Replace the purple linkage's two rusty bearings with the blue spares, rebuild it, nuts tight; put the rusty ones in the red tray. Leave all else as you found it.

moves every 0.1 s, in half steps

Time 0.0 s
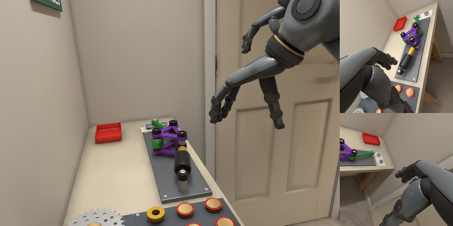C517 R574516465501600500419501558096t517487622i529606624m506607625r482607621e670492492 L536542374500600501582501443096t517513622i529394623m506393625r482393621e594550300

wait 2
Lr501511501
Lr504542495
Lr505563468
Lr504550450
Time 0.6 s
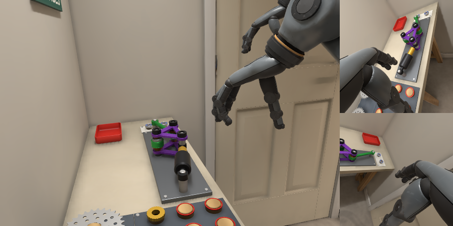C517 R574516465501600500419501558096t517487622i529606624m506607625r482607621e670492492 L536542374500600501582501443096t517513622i529394623m506393625r486438613e594550300

Lr501523458
hold
Lr500501493
Lr500500495
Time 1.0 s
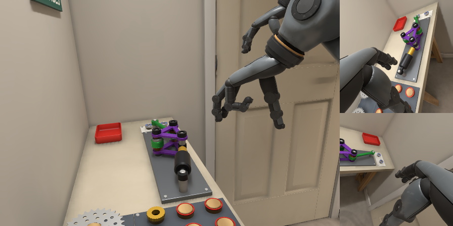C517 R574516465501600500419501558096t517487622i529606624m506607625r482607621e670492492 L536542374500600501582501443096t517513622i529394623m506393625r487461571e594550300

Lr500499496
Rr501490501
Rr504458495
Rr505437468
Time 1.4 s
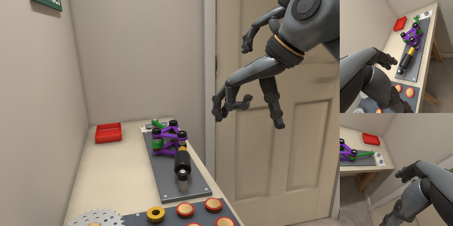C517 R574516465501600500419501558096t517487622i529606624m506607625r484590622e670492492 L536542374500600501582501443096t517513622i529394623m506393625r487460567e594550300

Rr503450449
Rr501478455
hold
Rr500500492
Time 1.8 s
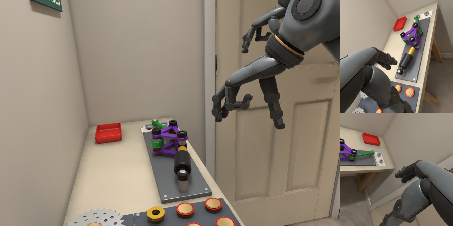C517 R574516465501600500419501558096t517487622i529606624m506607625r487540570e670492492 L536542374500600501582501443096t517513622i529394623m506393625r487460567e594550300

hold
R500494500 L500494500
R500480500e500482500 L500480500e500482500
R500464500e500464500 L500464500e500464500
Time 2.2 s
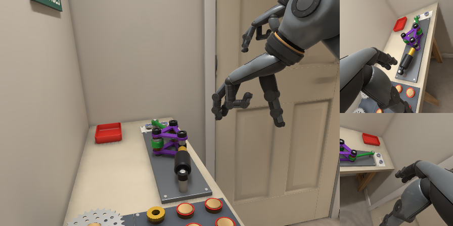C517 R574514465501600500419501558096t517487622i529606624m506607625r487540567e669490492 L536540374500600501582501443096t517513622i529394623m506393625r487460567e593548300

R503454499e500456500 L503454499e500456500
R503452499e500456500 L503452499e497456501
R500458500e500458500 L500458500e500458500
R500474500e501466503 L499474502e505466497
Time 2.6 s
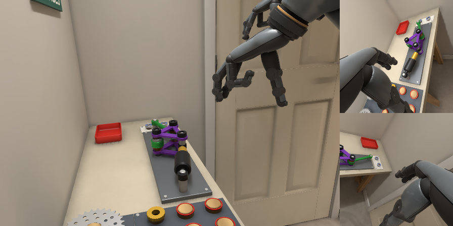C517 R574504465500600500419500558096t517487622i529606624m506607625r487540567e669481492 L537530373500600501582501443096t517513622i529394623m506393625r487460567e593538300

R500490500 L500490500
hold
L500500500
hold
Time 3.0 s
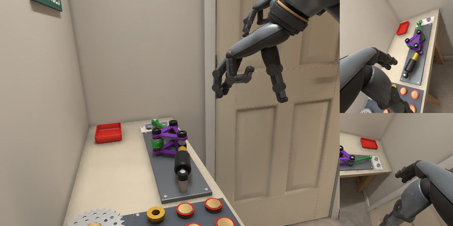C517 R574503465501600500419501558096t517487622i529606623m506607625r487540567e670479492 L537529373500600501582501443096t517513622i529394623m506393625r487460567e594537300

hold
L509504509503518503500
L521512520506540506500
L530518525509556509500
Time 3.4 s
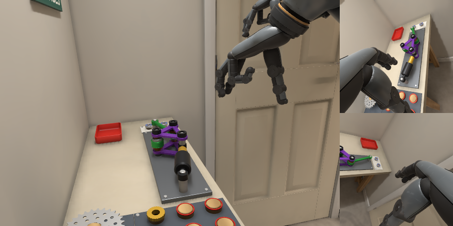C517 R574503465501600500419501558096t517487622i529606624m506607625r487540567e670479492 L539530376497600503573504431096t517513622i529394623m506393625r487460567e596539299

R500500500 L536520531513566511500
L537522533516574508500
L537522533517576506500
L537522535518576504500
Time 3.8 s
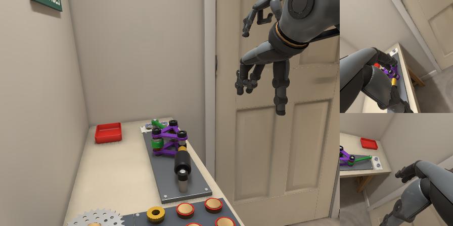C517 R574503464501600500419501558096t517487622i529606624m506607625r487540567e670479492 L546535383495599516527517405096t517513622i529394623m506393625r487460567e600545301

L535522535519574500500
L532520532518572497500
L528518530516566497500
L522514524514552496500
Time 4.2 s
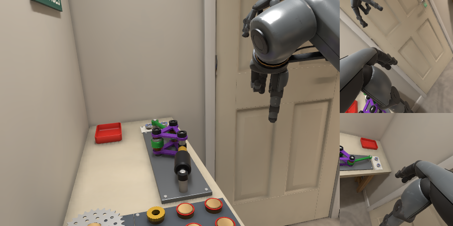C517 R574503464501600500419501558096t517487622i529606623m506607625r487540567e669479492 L554539391508595529475530408096t517513622i529394623m506393625r487460567e597547308

L515510518509536497500
L509504509504518499500
hold
L501500498
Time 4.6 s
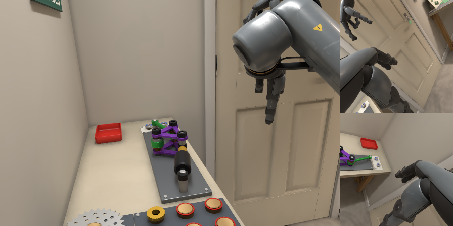C517 R574503465501600500419501558096t517487622i529606623m506607625r487540567e670479492 L556541394514594531460534415096t517513622i529394623m506393625r487460567e595547311

hold
hold
hold
hold
R497502495497500501500
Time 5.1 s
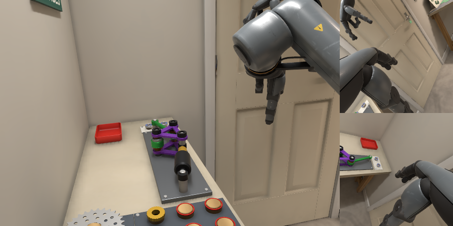C517 R574503464500600500419501558096t517487622i529606623m506607625r487540567e670479492 L556541394514594531460534415096t517513622i529394623m506393625r487460567e595547311

R494508487492502506500
R489514482487502508500e503508503
R487520475482502511500e503506503
R484522465474504515500e506514506
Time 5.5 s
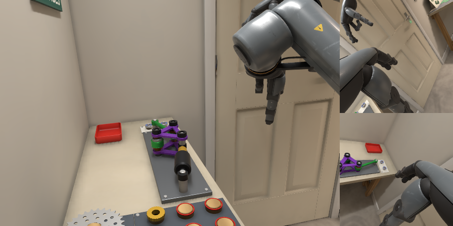C517 R571507459493599488420502559096t517487622i529606623m506607625r487540567e670480493 L556541394514594531460534415096t517513622i529394623m506393625r487460567e595548311

R483526456465506516500e508522509
R482530448459508516500e508524509
R482528439452510518500e511526510
R484526434444514517500e513528511
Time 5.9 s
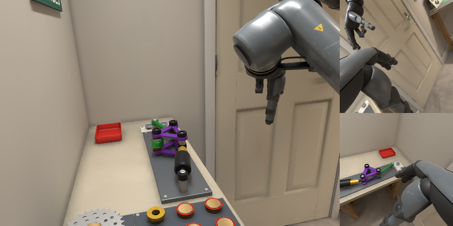C517 R566512446479588457423512563096t517487622i529606623m506607625r487540567e671485494 L556541394514594531460534415096t517513622i529394623m506393625r487460567e595548311

R488522429434516514500e515532511
R494514424426518513500e517536512
R497506425417522508500e518536510 Le500504506
R501494427408524503500e520536511
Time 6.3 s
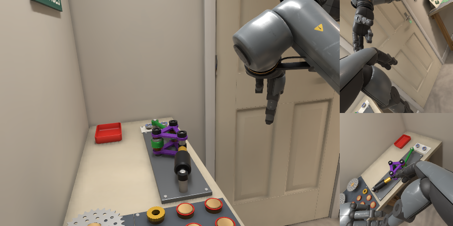C517 R565514428464549421431544558096t517487622i529606623m506607625r487540567e674492497 L556541394514594531460534415096t517513622i529394623m506393625r487460567e595548312

R506478430397526499500e518536510
R509458442388526494500e522532509
R510444457380528486500e517532506
R510434476372528479500e521532507
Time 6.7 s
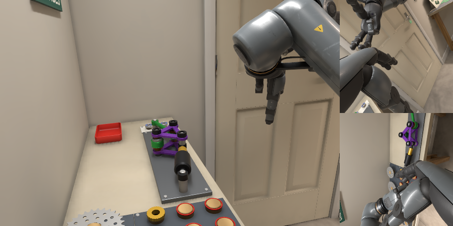C517 R566501416446478419445583514096t517487622i529606623m506607625r487540567e678499498 L556540394514594531460534415096t517513622i529394623m506393625r487460567e595549312

R509432499365528474500e520536504
R506444527363528469500e518538502
R503456549360526466500e520534503
R501474566356526463500e520530503
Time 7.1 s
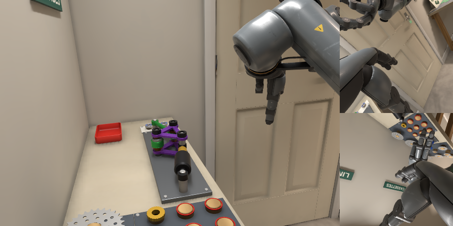C517 R566488425422440483462568437096t517487622i529606623m506607625r487540567e682505499 L556541394514594531460534415096t517513622i529394623m506393625r487460567e595548312

R499492580353528462500e518528502
R499506584352528463500e515522501
R503516581356528465500e509516499
R506530571364530465500e503506499
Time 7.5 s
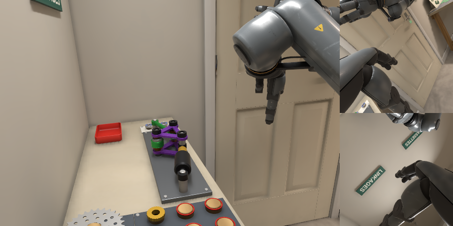C517 R565492446413487548453488413096t517487622i529606623m506607625r487540567e686510500 L556541394514594531460534415096t517513622i529394623m506393625r487460567e595548312

R508544558376530467500e502500501
R515554543386532468500e500498500
R523566531395536467500e498502499
R533572521403538468500e500500500
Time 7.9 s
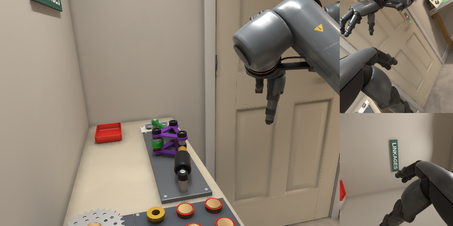C517 R570508455433554551426446460096t517487622i529606623m506607625r487540567e686510500 L556541394514594531460534415096t517513622i529394623m506393625r487460567e596548312

R539576511414540467500e501496503
R545574504427540467500e498498499
R549570497437540468500e498500499
R552564494445540469500e496496499
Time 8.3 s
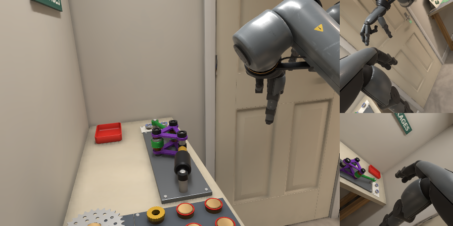C517 R581525455463589527410459513096t517487622i529606623m506607625r487540567e687510500 L556541394514594531460534415096t517513622i529394623m506393625r487460567e595548312

R556556491455538470500e496496499
R554548490463536471500e499496502
R552542490471532473500e499496502
R547534490478526478500e500498500
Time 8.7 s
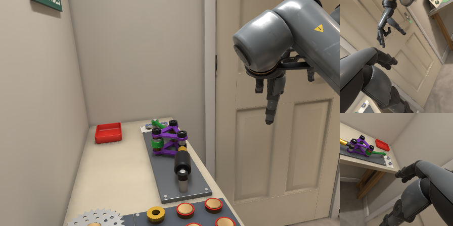C517 R594536452488599508412485545096t517487622i529606623m506607625r487540567e687509500 L556541394514594531460534415096t517513622i529394623m506393625r487460567e595548312

R540528492483522482500e500496500
R534522494489518484500
R525514496494514487500
R516508497496510492500
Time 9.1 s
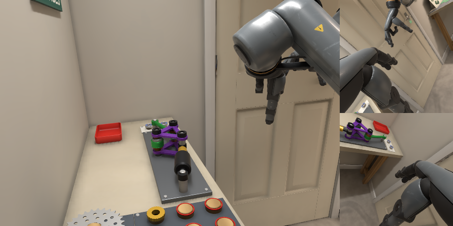C517 R601540451499600501417498556096t517487622i529606623m506607625r487540567e687509500 L556541394514594531460534415096t517513622i529394623m506393625r487460567e595548312

R509504499497504497500
hold
hold
hold
hold
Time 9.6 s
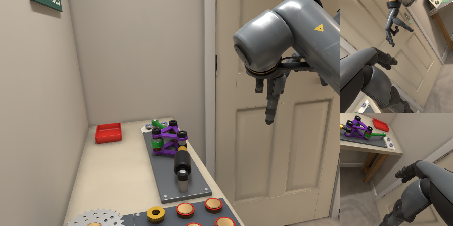C517 R602541451500600500418500557096t517487622i529606623m506607625r487540567e687510500 L556541394514594531460534415096t517513622i529394623m506393625r487460567e595548312

B502500494
B505500482
B509500466
L500500506 B513499452
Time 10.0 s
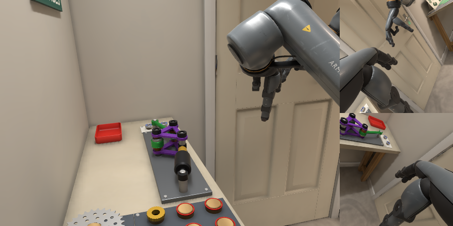C517 R604540455500600500421500561096t517487622i529606623m506607625r487540567e691510501 L556541401515594531456534417096t517513622i529394623m506393625r487460567e591548318

R500502506 L501500509498502499500 B516499441
R503502505500502500500 B519499434
B520499430
B520499428
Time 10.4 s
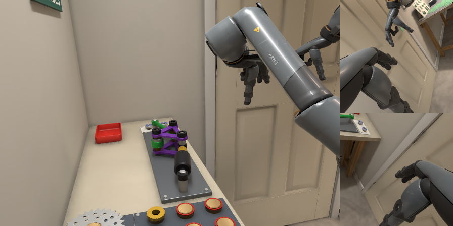C517 R616541477500600500435500576096t517487622i529606623m506607625r487540567e710510504 L558541433522594526440534427096t517513622i529394623m506393625r487460567e576548344

B520499429
B519499434
B516499441
B513499452
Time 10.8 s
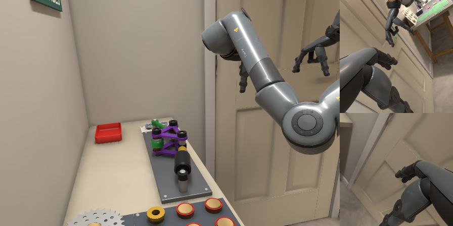C517 R632541495500600500452500588096t517487622i529606623m506607625r487540567e730510502 L567541464526594521427534441096t517513622i529394623m506393625r487460567e566548374

B510499466
R499498496 L499498496 B506500481
R497498497 L497500495 B503500495
L496500494 B502500506
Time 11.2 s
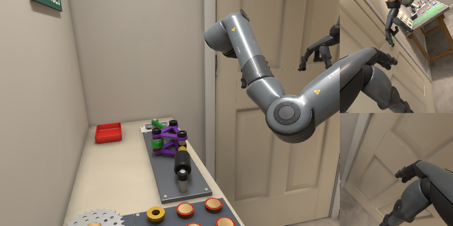C517 R639541501500600500458500591096t517487622i529606623m506607625r487540567e737510501 L571541475528594519423534446096t517513622i529394623m506393625r487460567e564548384

B504500514
R498500499 B506500523
R497502501498498499500 B509500531
L498500499501498498500 B512500538
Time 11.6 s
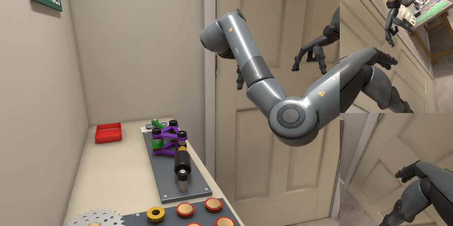C517 R631541500500600500452500588096t517487622i529606623m506607625r487540567e729510507 L565541470526594521426534441096t517513622i529394623m506393625r487460567e563548379

R497500501 B514500544
L498500499500500500500 B516500551
B518501558
R498500499 B519501564
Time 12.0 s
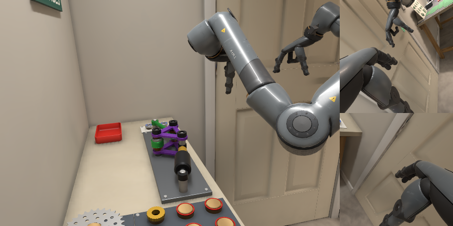C517 R611541498500600499439500579096t517487622i529606623m506607625r487540567e707510520 L550540458523594525436534431096t517513622i529394623m506393625r487460567e563548368

L498502499 B521501569
B522501573
B523502577
L501500498 B524502581
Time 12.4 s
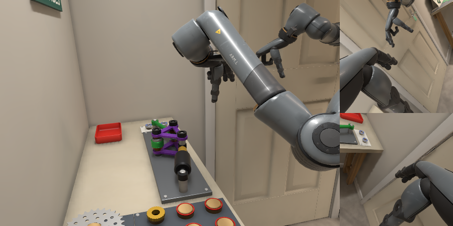C517 R584541489500600499423500564096t517487622i529606623m506607625r487540567e673510531 L533541437517594529453534419096t517513622i529394623m506393625r487460567e565548352

B525502582
B526502582
B526502582
B525502582
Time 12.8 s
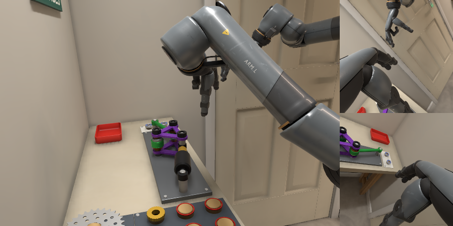C517 R555541472500600499410500543096t517487622i529606623m506607625r487540567e631510535 L520541409509594533475534409096t517513622i529394623m506393625r487460567e572548335

B525502581
B524502579
B523502575
B522502571
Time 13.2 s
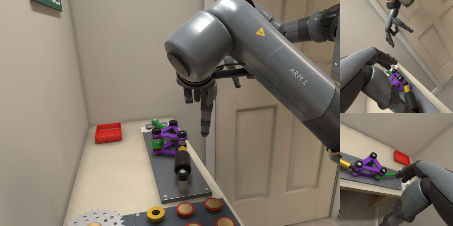C517 R533541450500600500402501520096t517487622i529606623m506607625r487540567e592510529 L514541379501594534497534406096t517513622i529394623m506393625r487460567e583548320

B521502566
B519502561
B518501554
B516501548
